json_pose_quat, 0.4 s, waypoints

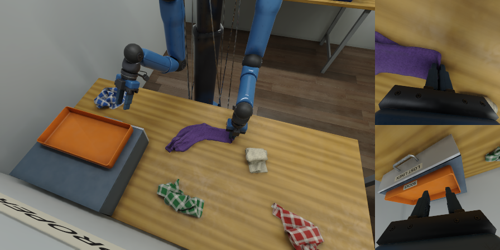R 338 -487 256, 43 -44 -79, 72 69 0, 40. L 459 17 14, -1 -6 -100, 33 94 -6, 8. Base. Camera 900 -262 885, -54 5 -84, 16 99 -4
{"right": {"position": [0.338, -0.487, 0.256], "rotation": [0.301, 0.372, 0.869, -0.127], "gripper": 0.040}, "left": {"position": [0.459, 0.017, 0.014], "rotation": [0.001, -0.170, -0.985, 0.029], "gripper": 0.008}, "base": [0.000, 0.000, 0.000]}

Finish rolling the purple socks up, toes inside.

{"right": {"position": [0.339, -0.487, 0.256]}, "left": {"position": [0.458, 0.016, 0.011], "rotation": [0.006, -0.170, -0.985, 0.029], "gripper": 0.005}}
